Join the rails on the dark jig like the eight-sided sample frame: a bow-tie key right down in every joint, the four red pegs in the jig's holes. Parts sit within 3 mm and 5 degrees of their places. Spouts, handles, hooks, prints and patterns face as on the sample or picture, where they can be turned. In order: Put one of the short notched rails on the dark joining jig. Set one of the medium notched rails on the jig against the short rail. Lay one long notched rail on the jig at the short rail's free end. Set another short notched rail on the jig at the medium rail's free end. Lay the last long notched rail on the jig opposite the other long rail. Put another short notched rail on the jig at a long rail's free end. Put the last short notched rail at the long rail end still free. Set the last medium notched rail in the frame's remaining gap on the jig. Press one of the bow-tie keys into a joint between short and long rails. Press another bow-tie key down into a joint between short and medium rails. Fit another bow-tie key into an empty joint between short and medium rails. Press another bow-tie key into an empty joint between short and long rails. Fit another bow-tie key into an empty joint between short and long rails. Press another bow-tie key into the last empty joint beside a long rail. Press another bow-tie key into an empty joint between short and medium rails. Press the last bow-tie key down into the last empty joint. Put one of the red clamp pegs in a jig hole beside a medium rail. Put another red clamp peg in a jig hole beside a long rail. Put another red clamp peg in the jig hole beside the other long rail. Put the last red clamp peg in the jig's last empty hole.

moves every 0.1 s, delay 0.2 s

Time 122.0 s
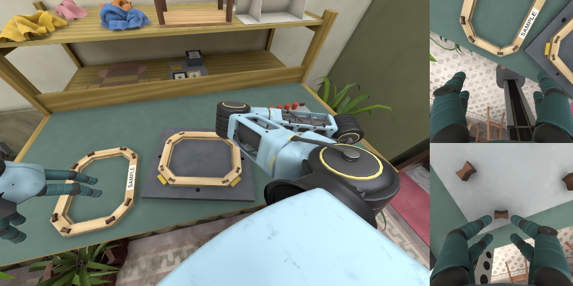C552 R586633321500600501599500487029t519477631i519523631m481523631r481477631e511575327 L418582271500600500578500563111t519566631i519434631m481434631r481566631e383539204 E461552

hold
hold
hold
Rt500505500i500495500m500494500r500506500
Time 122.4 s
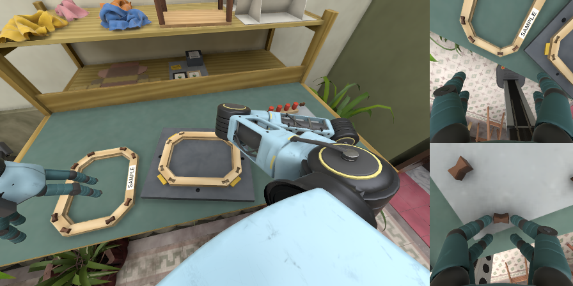C552 R586636321500600501599500487029t519477631i519523631m481523631r481477631e511576327 L418582271500600500578500563111t519566631i519434631m481434631r481566631e383539204 E461552

hold
Rt500505500m500494500r500506500
Rt500501500i500499500r500503500
Rt500505498i500491497m500492497r500508497
Rt500511496i500482493m500484493r500516493
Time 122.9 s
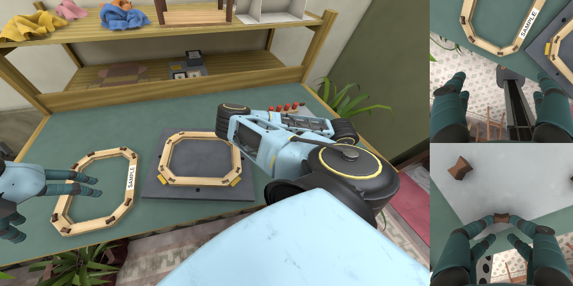C552 R586636321500600501599500487022t519481631i519520631m481517631r481483631e511576327 L418582271500600500578500563111t519566631i519434631m481434631r481566631e383539204 E461552

Rt500515494i500477490m500480490r500520490
R500499499m500485493r500514493
R500498499t500515494i500477490m500489495r500511495
R500493499
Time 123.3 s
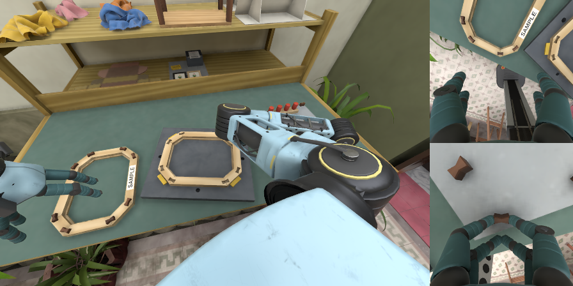C552 R586636321500600501599500487019t519483630i519518631m481506627r481494627e511576327 L418582271500600500578500563111t519566631i519434631m481434631r481566631e383539204 E461552

R500484499
R500467499
R500452499
R500441499
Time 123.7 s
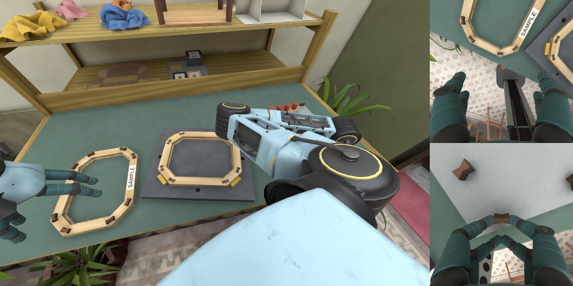C552 R586631321500600501599500487019t519483630i519518631m481506627r481495627e510574327 L418582271500600500578500563111t519566631i519434631m481434631r481566631e383539204 E461552

R500437499e503466511
R501442498e503461511
R501452498e502455509
R501469498e501469504
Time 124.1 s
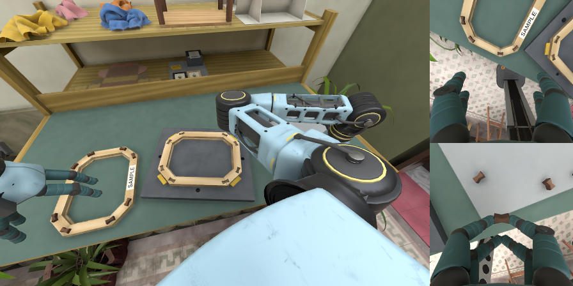C552 R586610321500600501599500487019t519483630i519518631m481506627r481495627e511564331 L418582271500600500578500563111t519566631i519434631m481434631r481566631e383539204 E461552

Re500483502
hold
hold
hold
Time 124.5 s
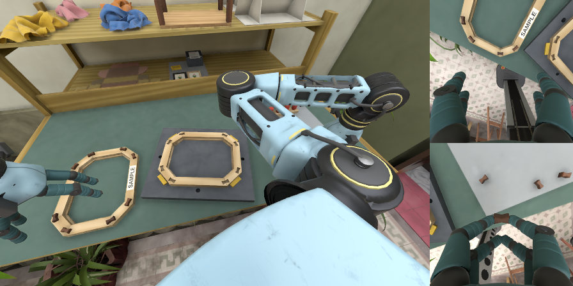C552 R586602321500600501599500487019t519483630i519518631m481506627r481495627e512555332 L418582271500600500578500563111t519566631i519434631m481434631r481566631e383539204 E461552

hold
R497500503
R493501510500499500500
R484503524500498500500
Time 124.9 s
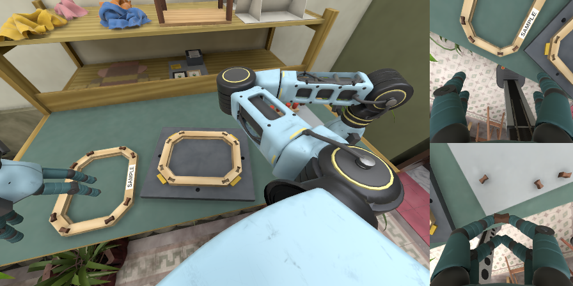C552 R586601321500600501599500487019t519483630i519518631m481506627r481495627e511555332 L418581271500600500578500563111t519566631i519434631m481434631r481566631e383539204 E461552

R474504537500497500500
R466505547500496500500
R461505552500495500500
R459506553501494500500
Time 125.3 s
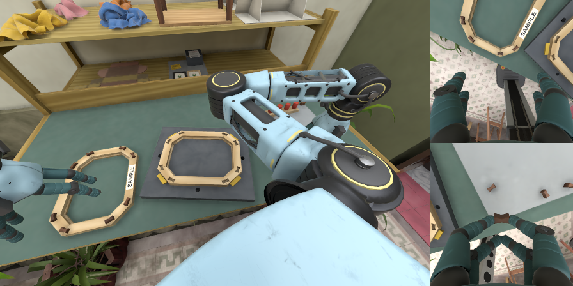C552 R578603332500600500599500490019t519483630i519518631m481506627r481495627e503556327 L418581271500600500578500563111t519566631i519434631m481434631r481566631e383539204 E461552

R457506553501494500500
R456506551501494501500
R454505551501494501500
R453505549501494501500
